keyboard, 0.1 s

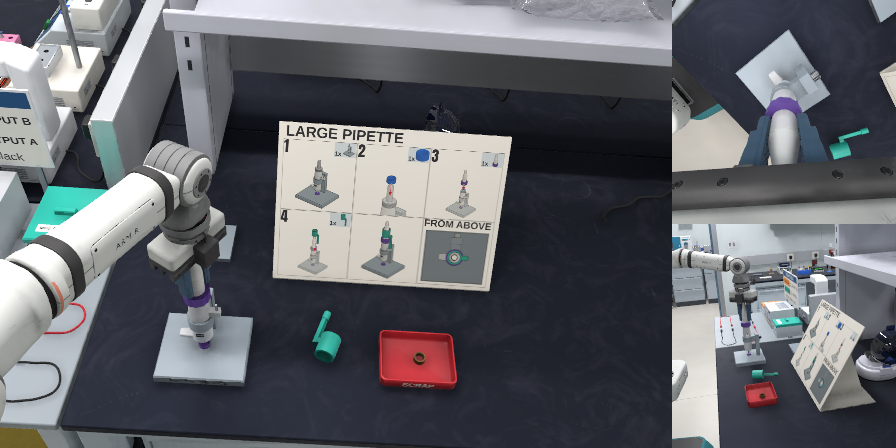R -166 782 602, 0 100 0, 55 0 84, 26. Camera 977, 5 73 68, 100 -6 0

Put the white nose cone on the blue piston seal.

> z15
